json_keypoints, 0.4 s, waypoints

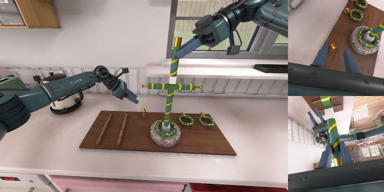R 502 -113 393, 3 80 -59, -100 4 0, 21. L 619 46 145, 15 -70 -70, -98 -21 0, 40. Base. Head 0 31. Camera 119 0 461, 86 0 -51, 0 -100 0
{"right": {"points": [498.4, -209.6, 463.8, 522.8, -114.1, 392.5, 482.1, -112.3, 392.6]}, "left": {"points": [601.8, 130.3, 228.7, 590.0, 40.2, 144.7, 648.7, 52.8, 144.5]}, "base": [0.0, 0.0, 0.000], "head": [0.001, 0.539]}

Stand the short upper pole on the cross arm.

{"right": {"points": [498.2, -209.2, 456.9, 512.3, -113.2, 385.6, 492.1, -112.3, 385.6]}, "left": {"points": [601.8, 130.1, 228.9, 589.9, 40.1, 144.8, 648.7, 52.6, 144.6]}, "base": [0.0, -0.1, 0.000], "head": [0.002, 0.537]}
